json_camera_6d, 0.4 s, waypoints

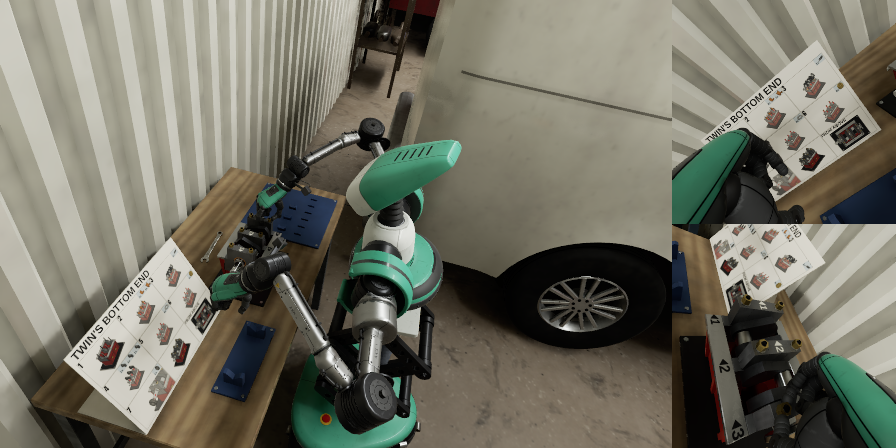R -235 -9 1435, -14 76 63, -85 23 -48, 4, tips 17 32 107, 18 59 109, 6 43 74, -10 40 66, -22 39 59. L -257 202 1009, -14 77 63, 96 26 -10, 22, tips 15 -21 124, 15 -72 125, 6 -43 74, -10 -40 66, -21 -39 60. Base. Camera 1112, 14 -76 -63
{"right": {"position": [-0.235, -0.009, 1.435], "rotation": [0.510, 0.601, -0.615, -0.848, 0.234, -0.475], "gripper": 0.004, "thumb": [0.017, 0.032, 0.107], "index": [0.018, 0.059, 0.109], "middle": [0.006, 0.043, 0.074], "ring": [-0.010, 0.040, 0.066], "little": [-0.022, 0.039, 0.059]}, "left": {"position": [-0.257, 0.202, 1.009], "rotation": [0.238, -0.589, 0.772, 0.961, 0.258, -0.100], "gripper": 0.022, "thumb": [0.015, -0.021, 0.124], "index": [0.015, -0.072, 0.125], "middle": [0.006, -0.043, 0.074], "ring": [-0.010, -0.040, 0.066], "little": [-0.021, -0.039, 0.060]}, "base": [0.000, 0.000, 0.000]}

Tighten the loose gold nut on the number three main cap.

{"right": {"position": [-0.234, -0.009, 1.434], "rotation": [0.104, 0.643, -0.759, -0.984, -0.044, -0.172], "gripper": 0.000, "thumb": [0.021, 0.057, 0.091], "index": [0.023, 0.037, 0.092], "middle": [0.006, 0.043, 0.070], "ring": [-0.010, 0.040, 0.062], "little": [-0.021, 0.039, 0.056]}, "left": {"position": [-0.258, 0.203, 1.009], "rotation": [0.238, -0.589, 0.772, 0.961, 0.258, -0.100], "gripper": 0.022, "thumb": [0.015, -0.021, 0.124], "index": [0.015, -0.073, 0.125], "middle": [0.006, -0.044, 0.073], "ring": [-0.010, -0.040, 0.066], "little": [-0.021, -0.039, 0.060]}, "base": [0.000, 0.000, 0.000]}
